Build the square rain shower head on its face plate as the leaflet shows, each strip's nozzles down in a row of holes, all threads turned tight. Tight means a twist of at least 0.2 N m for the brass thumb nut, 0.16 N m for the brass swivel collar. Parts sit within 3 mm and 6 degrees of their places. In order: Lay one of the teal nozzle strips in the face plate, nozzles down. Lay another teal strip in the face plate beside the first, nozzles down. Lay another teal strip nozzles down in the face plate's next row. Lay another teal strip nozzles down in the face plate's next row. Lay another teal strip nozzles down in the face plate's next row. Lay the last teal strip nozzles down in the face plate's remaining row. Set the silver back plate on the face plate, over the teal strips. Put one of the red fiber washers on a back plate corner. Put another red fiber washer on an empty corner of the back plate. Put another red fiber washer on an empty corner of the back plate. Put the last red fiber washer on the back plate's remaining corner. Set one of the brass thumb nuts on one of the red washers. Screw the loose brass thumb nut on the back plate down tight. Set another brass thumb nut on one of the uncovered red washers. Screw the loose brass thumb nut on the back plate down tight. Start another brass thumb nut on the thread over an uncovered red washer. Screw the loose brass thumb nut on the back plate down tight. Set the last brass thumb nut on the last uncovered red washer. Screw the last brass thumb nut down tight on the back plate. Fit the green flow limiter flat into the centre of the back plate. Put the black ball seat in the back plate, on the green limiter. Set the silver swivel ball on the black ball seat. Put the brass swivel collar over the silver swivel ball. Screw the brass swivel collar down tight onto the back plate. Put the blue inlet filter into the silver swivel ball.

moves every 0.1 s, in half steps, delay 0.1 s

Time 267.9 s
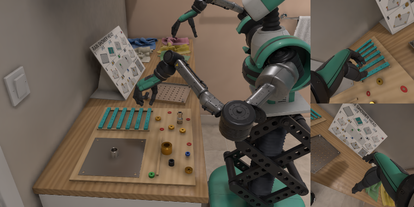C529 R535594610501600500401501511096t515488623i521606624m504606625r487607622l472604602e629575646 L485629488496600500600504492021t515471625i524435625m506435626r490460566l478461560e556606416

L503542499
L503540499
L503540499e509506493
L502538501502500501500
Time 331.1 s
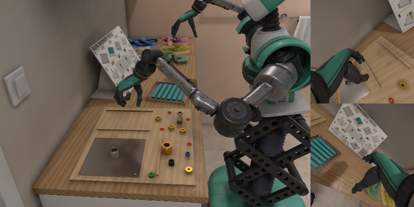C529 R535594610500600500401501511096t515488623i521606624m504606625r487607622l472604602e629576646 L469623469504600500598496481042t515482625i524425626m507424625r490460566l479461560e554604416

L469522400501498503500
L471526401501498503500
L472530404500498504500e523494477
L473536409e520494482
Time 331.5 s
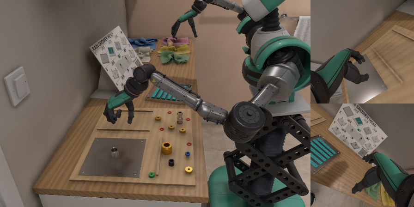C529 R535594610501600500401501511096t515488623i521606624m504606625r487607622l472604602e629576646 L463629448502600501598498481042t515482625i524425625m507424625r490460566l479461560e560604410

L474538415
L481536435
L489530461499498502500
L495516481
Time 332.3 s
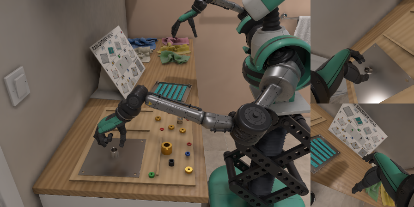C529 R535594610501600500401501511096t515488623i521606624m504606625r487607622l472604602e629575646 L459637433501600500598499482042t515482625i524425625m507424625r490460566l479461560e563605409

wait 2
L504512498
L505524496502502501500
L504526498
L503522499
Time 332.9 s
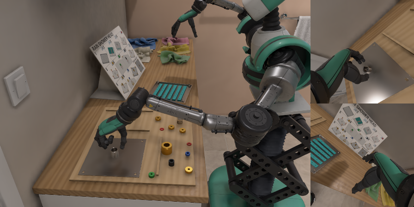C529 R535594610501600500401501511096t515488623i521606624m504606625r487607622l472604602e629575646 L459641432500600501598500482042t515482625i524425626m507424625r490460566l479461560e564606408

L502522501
L500518500
L500512500
hold
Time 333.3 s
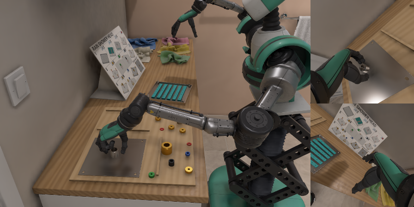C529 R535594610501600500401501511096t515488623i521606624m504606625r487607622l472604602e629575646 L459645432500600501598500482042t515482625i524425625m507424625r490460566l479461560e564607408

hold
Lt500496500i499503500m499502500
Lt500494500i499505500m499505500
Lt500494500i500505500
Lt500495500i500505500m500504500
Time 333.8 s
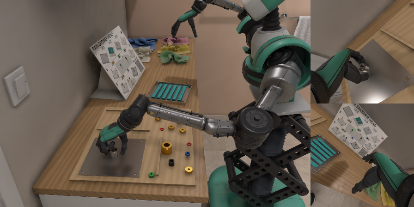C529 R535594610501600500401501511096t515488623i521606624m504606625r487607622l472604602e629575646 L459646432500600501598500482037t515479625i523428626m506426625r490460566l479461560e565607408

Lt500495500i500505500m500504500
Lt500495500i500505500m500504501
Lt500495500i500506500m500504501
Lt500495500i500501500m500505500
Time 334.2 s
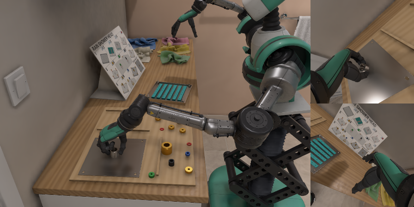C529 R535594610501600500401501511096t515488623i521606624m504606625r487607622l472604602e629575646 L459645432500600501598500482025t515472625i524434626m506432626r490460566l479461560e564607408

Lt500493498i499504499m500503498
Lt502480493i498510496m500509495r500500497l500500498
Lt503470487i498516494m500514493
Lt502476491i498513496m500511496r500500497l501500497
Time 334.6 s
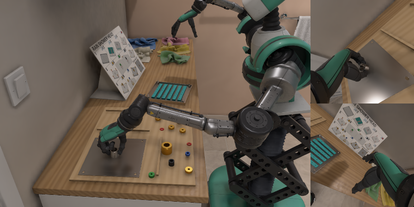C529 R535594610501600500401501511096t515488623i521606624m504606625r487607622l472604602e629575646 L459646432500600501598500482020t516470624i524435625m506434625r490460564l479461558e565607408

Lr500500497l501499497
Lt502476491i498514496m500512496r500500497
Lr500500497l500500498
Lr500500497l500500498
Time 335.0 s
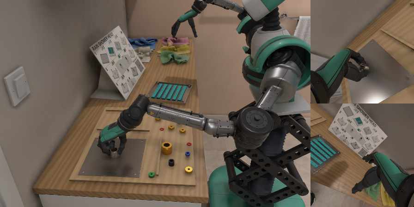C529 R535594610501600500401501511096t515488623i521606624m504606625r487607622l472604602e629575646 L459646432500600501598500482020t516470624i524435625m506434625r490460561l479460555e565607408

Lt502474490l500500498
L499496502t502469487i497517494m499515494r500499497l500499498
L501484503t503467485i497518493m499516493l500499498
L503468507m499515493
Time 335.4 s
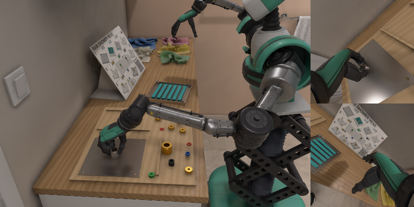C529 R535594609501600500401501511096t515488623i521606624m504606625r487607622l472604602e629575646 L459645432500600501598500482020t516470624i524435625m506434625r490460558l479460553e564607408

L511452521r500499499l500499499
L521440538499502502500
L532428559499504502500
L538424572499504502500t504468486r499499499
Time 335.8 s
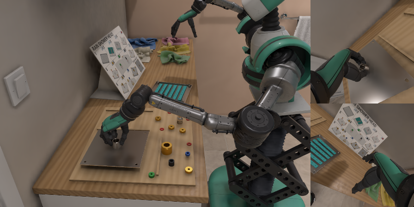C529 R535594609501600500401501511096t515488623i521606624m504606625r487607622l472604602e629575646 L462637438500600500598500481019t515469624i524435625m505434625r490459557l478459551e565605408

L544432582500506500500
L546442586
L547448589500504500500e486492508
L548456592500506500500e481494512
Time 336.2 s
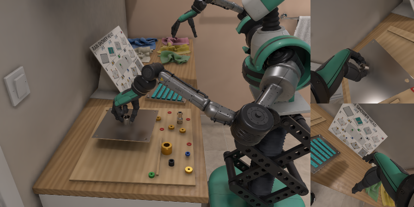C529 R535594609501600500401501511096t515488623i521606624m504606625r487607622l472604602e629575646 L472623458500600500597500477019t515469624i524435625m505434625r490458556l478459551e563603408

L550464595501506498500e477500519
L550472595501506498500
L550478595
L552484596500504500500
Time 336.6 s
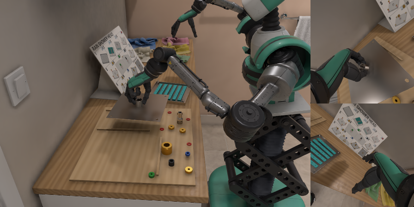C529 R535594610501600500401501511096t515488623i521606624m504606625r487607622l472604602e629575646 L483619479500600500596500474019t515469624i524435625m505434625r490458556l478459551e557604413

L552490596500506500500
L552496596500506500500
L552500596500506500500
L550504595
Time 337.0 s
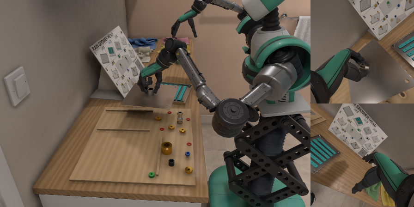C529 R535594610501600500401501511096t515488623i521606624m504606625r487607622l472604602e629575646 L492619498500600500595500470019t515469624i524435625m505434625r490458556l478459551e552606420

L550510595500504500500e467508555
L551514594502506501500
L550518591502506501500
L550524591501506498500
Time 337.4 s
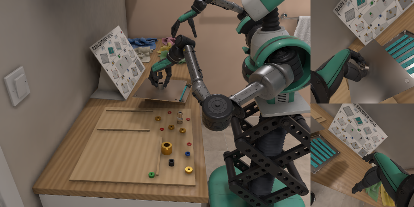C529 R535594610501600500401501511096t515488623i521606624m504606625r487607622l472604602e629576646 L504624521500600500594501466019t515469624i524435625m505434625r490458556l478459551e544610436

L548530587
L543532580500504500500
L532530559502504501500
L521524538
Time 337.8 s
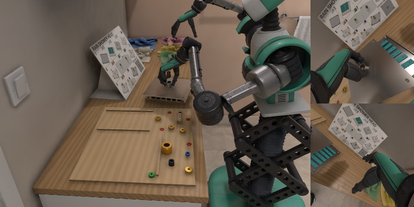C529 R535594610501600500401501511096t515488623i521606624m504606625r487607622l472604602e629576646 L512632538500600500593500463019t515469624i524435625m505434625r490458556l478459551e541614449

L511510516500502500500
hold
L501492498
hold
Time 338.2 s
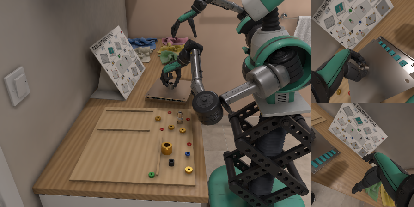C529 R535594610501600500401501511096t515488623i521606624m504606625r487607622l472604602e629576646 L514634541500600500593500463019t515469624i524435625m505434625r490458556l478459551e541615451

hold
hold
hold
hold
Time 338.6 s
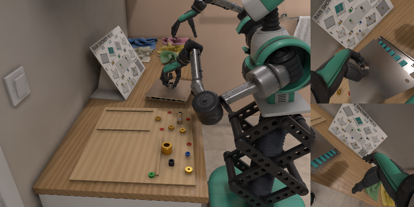C529 R535594610501600500401501511096t515488623i521606624m504606625r487607622l472604602e629576646 L513634541500600500593500463019t515469624i524435625m505434625r490458556l478459551e541615451

hold
hold
L503492499
hold
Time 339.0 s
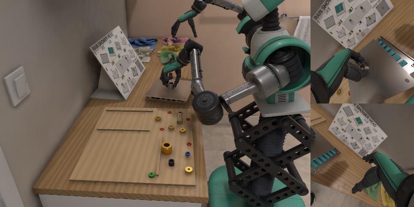C529 R535594610501600500401501511096t515488623i521606624m504606625r487607622l472604602e629576646 L514634541500600500593500463019t515469624i524435625m505434625r490458556l478459551e541615451

hold
Lt505468486i497518493r500499500
L501494503
L494496517501498503500
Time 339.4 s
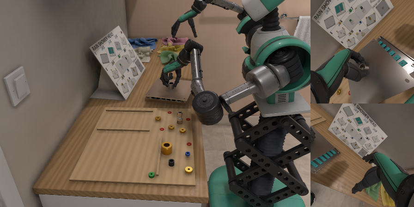C529 R535594610501600500401501511096t515488623i521606624m504606625r487607622l472604602e629576646 L514634541500600500593500463019t515469624i524435625m505434625r490457556l478459551e541615451

L487496534500496504500
L483496544498496503500
L486500543498496503500e491488541
L490508532e495494527
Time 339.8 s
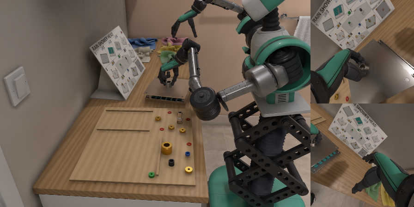C529 R535594610501600500401501511096t515488623i521606624m504606625r487607622l472604602e629576646 L510635549498600499594501465019t515469624i524435625m505434625r490457556l478459551e540614460

L494510517501498503500e499502513
L499506506e500502504
hold
hold
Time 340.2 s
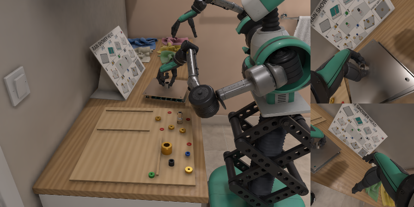C529 R535594610501600500401501511096t515488623i521606624m504606625r487607622l472604602e629576646 L509638551497600499594502466019t515469624i524435625m505434625r490457556l478459551e540614462

hold
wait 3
L504492500
L508492502
L510494503500502500500
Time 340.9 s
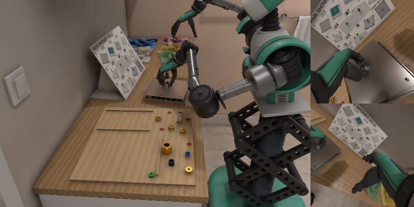C529 R535594610501600500401501511096t515488623i521606624m504606625r487607622l472604602e629576646 L509638552497600499594502466019t515469624i524435625m505434625r490457556l478459551e540614462

L509494505
L510494506500502500500
L511494504
L510496503
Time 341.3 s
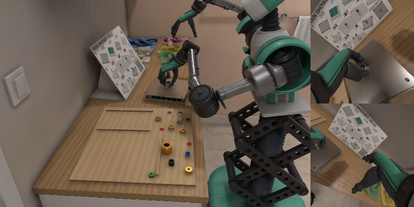C529 R535594610501600500401501511096t515488623i521606624m504606625r487607622l472604602e629576646 L511638553498600499594502465019t515469624i524435625m505434625r490457556l478459551e540615463

L506498501500502500500
L504500500
L503502499
L503502499
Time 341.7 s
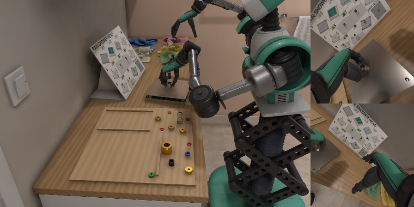C529 R535594610501600500401501511096t515488623i521606624m504606625r487607622l472604602e629576646 L512640553498600499593502464019t515469624i524435625m505434625r490457556l478459551e540615463

L501502498
L501502498
L500502500
L502502501
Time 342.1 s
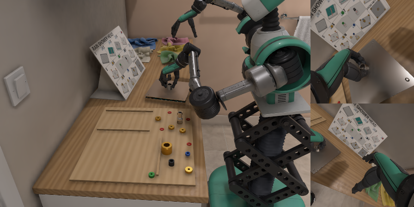C529 R535594610501600500401501511096t515488623i521606624m504606625r487607622l472604602e629576646 L512642553498600499593501464019t515469624i524435625m505434625r490457556l478459551e541616462

L502502501
L503500499
L501496498
hold
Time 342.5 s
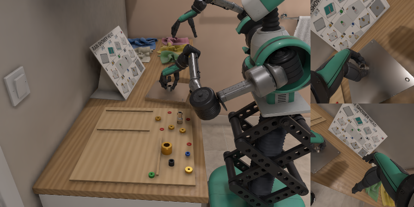C529 R535594610501600500401501511096t515488623i521606624m504606625r487607622l472604602e629576646 L512644553498600499593502464019t515469624i524435625m505434625r490457556l478459551e541617462

hold
L503494499
L503496499
L503500499
L501502498
L501492498
hold
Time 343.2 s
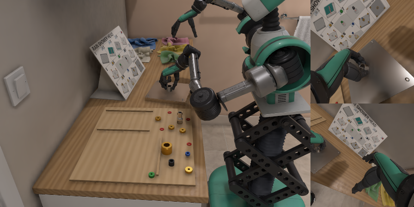C529 R535594610501600500401501511096t515488623i521606624m504606625r487607622l472604602e629576646 L512644553498600499593502464019t516469624i524435625m505434625r490457556l478459551e541617462

L502494501
hold
hold
hold
L500500500t503471488i497517494m500513495
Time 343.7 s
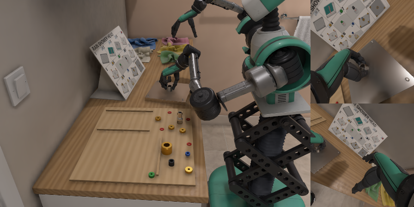C529 R535594610501600500401501511096t515488623i521606624m504606625r487607622l472604602e629576646 L512644553498600499593502464019t515469624i524435625m505434625r490457556l478459551e541617462

Lt501486496i499508498m500506498
Lt501500500i500499500m500499500
Lt500501500i500499500
Lt500501500i500498500m500499500
Lt500501500i500498500m500498500
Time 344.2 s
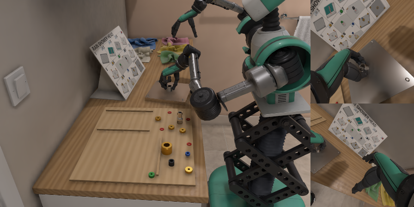C529 R535594610501600500401501511096t515488623i521606624m504606625r487607622l472604602e629576646 L512644553498600499593502464024t515472625i524433626m505432625r490457556l478459551e541617462

Lt500503500i500496500m500496500
Lt500510500i500493500m500491500r500501502l500501501
Lt500508500i500495500m501494500r500502506l501502505
Lt500505500m501498500r500501504l500501504
Ll500501503
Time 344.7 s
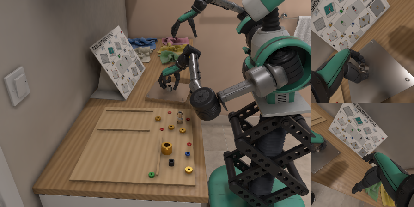C529 R535594610501600500401501511096t515488623i521606624m504606625r487607622l472604602e629576646 L512644553498600499593502464038t515479625i524427626m506425625r490458558l478460553e541617462

L501488498r500500502l500500502
L501472498
L502460501t500499500r500500502l501500502
L500458500r500500502
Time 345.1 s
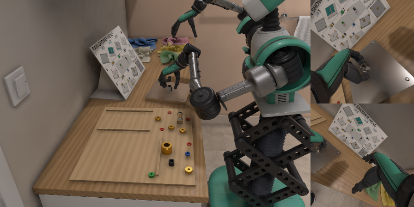C529 R535594610501600500401501511096t515488623i521606624m504606625r487607622l472604602e629576646 L512640553498600499593502464039t515481625i524427626m506426625r490459562l478460557e540616463

L500458500r500500502l500500502
L500460500r500500502l500500502
L500474500
L500490500r500501501
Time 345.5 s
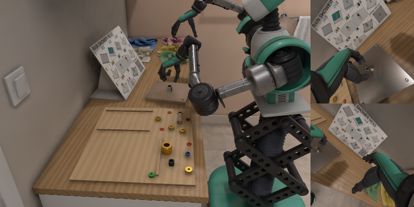C529 R535594610501600500401501511096t515488623i521606624m504606625r487607622l472604602e629576646 L512631553498600499593502464038t515480625i524427626m506426625r490459565l478461559e539613464

Lr500501501
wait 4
L500500500
hold
hold
hold
Lt500505501i499493501m499507497
Lt500516502i496482502m499518485
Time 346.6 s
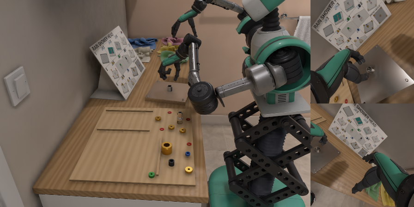C529 R535594610501600500401501511096t515488623i521606624m504606625r487607622l472604602e629576646 L512631553498600499593502464039t515481625i524425626m506428625r490460566l478461560e539613465

Lt500526500i494476500m499528466
Lt500526497i493476497m500523460
Li495485496m501511467
Lt500508498m501503486
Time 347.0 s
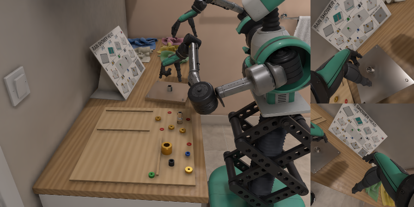C529 R535594610501600500401501511096t515488623i521606624m504606625r487607622l472604602e629576646 L512631553498600499593502464067t515509624i517396624m506457582r490460566l478461560e539613465

Lm501501494
Lt500501500m500499497
Lm500499497
hold
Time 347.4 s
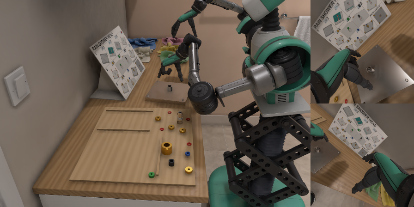C529 R535594610501600500401501511096t515488623i521606624m504606625r487607622l472604602e629576646 L512631553498600499593502464072t515512623i516394623m506456575r490460566l478461560e539613465

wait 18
L498492476500508500500t500498501i499509502
L496486449500518500500t500492501i499515502
L495490422501526498500t500488501i500517496e509498412
L493496407499530497500t500487501i500513492
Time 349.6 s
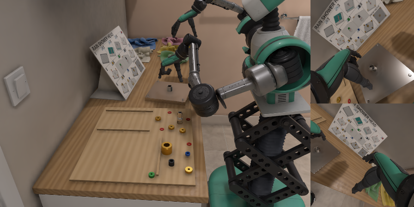C529 R535594610501600499401501511096t515488623i521606624m504606625r487607622l472604602e629576646 L512629546498600499590502456062t515508624i515406625m506456575r490460566l478461560e540613453

L493506400499534497500i500511485
L494520401501534498500i501511487
L494534405501534498500t500499497i502510491
L492544409499534497500t500495493i501510497
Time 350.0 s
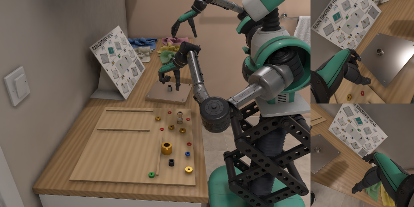C529 R535594610501600499401501511096t515488623i521606624m504606625r487607622l472604602e629576646 L510632524498600500576501435042t515497625i516423609m506456575r490460566l478461560e550614428

L493550414499534497500t501490486i501506499
L494550424501532498500t501489484i501505500
L496542441501524498500t500490488
L496530460500516500500t500491494i500502500
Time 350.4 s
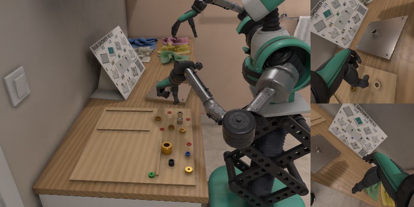C529 R535594610501600500401501511096t515488623i521606624m504606625r487607622l472604602e629576646 L509643507500600500558500419026t516485610i517431608m506456575r490460566l478461560e562613413

L498516480500508500500t501490498
Lt500500499i500502499m500500499
Lt500500499i501505498m500500497r500500498l501500498
Lt501500500i500500501m500499500r500500501l501500500
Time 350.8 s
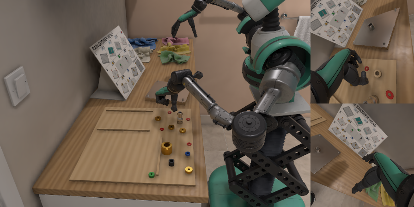C529 R535594610501600500401501511096t515488623i521606624m504606625r487607622l472604602e629576646 L509646503500600500553500415018t516478606i517433607m506456574r490460566l478461560e564613411

L500500500t501498500i500498501m500500501r500500501
Lt500496501r500500501
Lt500499500i500501499
Lt500496499i501505498m500500497r500500497l500500498
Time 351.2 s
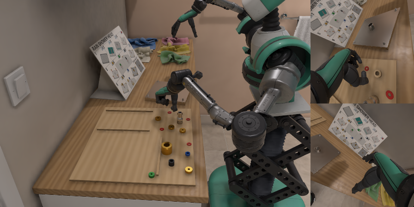C529 R535594610501600500401501511096t515488623i521606624m504606625r487607622l472604602e629576646 L509646503500600500554500416015t517475607i518433608m506456574r490460566l479461560e564613411

Lt500499500i500501500m500500501r500500499l500501500
Lt500499500i499498501m500500501r500500501
Li499497501l500500501
Lr500500501
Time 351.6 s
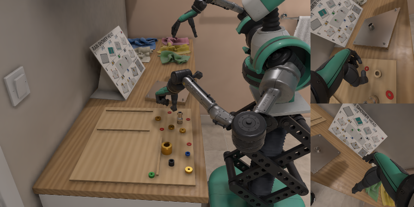C529 R535594610501600500401501511096t515488623i521606624m504606625r487607622l472604602e629576646 L509646503500600500554500416014t517474606i517433608m506456574r490460566l479461559e564613411

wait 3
L503512499
L503524499500502500500
L503524499
L501516498
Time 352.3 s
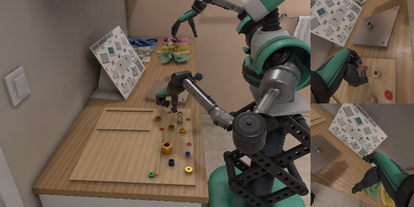C529 R535594610501600500401501511096t515488623i521606624m504606625r487607622l472604602e629576646 L509649503500600500553500415014t517474606i517433608m506456574r490460566l479461559e565614411

L500510500
L500510500
L500510500
L500510500
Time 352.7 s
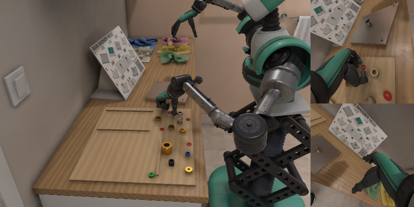C529 R535594610501600500401501511096t515488623i521606624m504606625r487607622l472604602e629576646 L509652503500600500553500415014t517474606i517433608m506456574r490460566l479461559e565614411

hold
hold
Lt500497500i500502500
Lt501495500i501505500
hold
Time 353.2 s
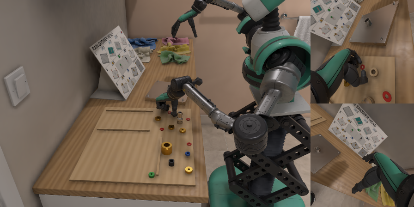C529 R535594610501600500401501511096t515488623i521606624m504606625r487607622l472604602e629576646 L509653503500600500553500415012t517472606i517434607m506457574r490460566l479461559e565615411

Li500505500
Lt500498500i500504500
Li500504500
Lt500498500i501505500
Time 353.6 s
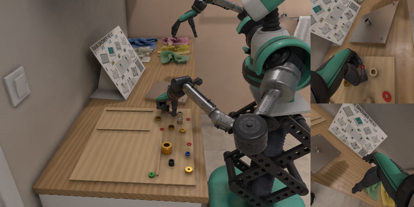C529 R535594610501600500401501511096t515488623i521606624m504606625r487607622l472604602e629576646 L509653503500600500553500415005t518468606i518439608m506457574r490460566l479461559e565615411

Lt500501500i500501500
Lt500498498i500502498m500500498r500500498l500500498
Lt500497498i500502498m500500497r500500497l501500497
Lt501496498i501504498m500500497r500500497
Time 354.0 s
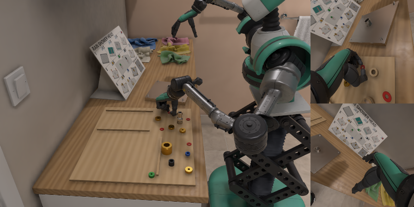C529 R535594610501600500401501511096t515488623i521606624m504606625r487607622l472604602e629576646 L509653503500600500553500415005t518468606i518440607m506456573r490460565l479461558e565615411

Li501504499m500500497r500500497l501499497
Lm500500497r500500497
Lm500500497r500500497l500500498
Lm500500497r500500497l500500498
